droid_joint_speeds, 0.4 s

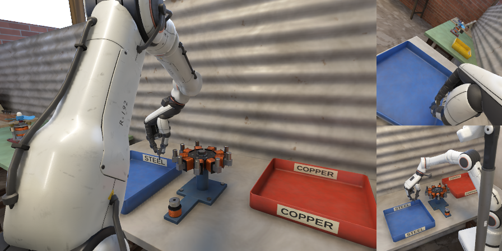R joints -29 28 85 21 71 -109, 533 418 124, -1 -1 -100, -17 98 -1, 1, tips 21 51 176, 22 83 178, 10 64 89, -14 61 79, -31 60 72. Torso joints 519. Base. Camera 33 -207 414, 71 66 -24, 67 -74 -3

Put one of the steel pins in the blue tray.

[-0.03, 0.17, 0.15, 0.25, -0.31, -0.14, 1.00, 0.000, 0.000, 0.000, 0.000, 0.000, 0.000, 0.000, 0.000, 0.000, 0.000, 0.000, 0.000, 0.000, 0.000, 0.000, 0.000, 0.000, 0.000, 0.000]
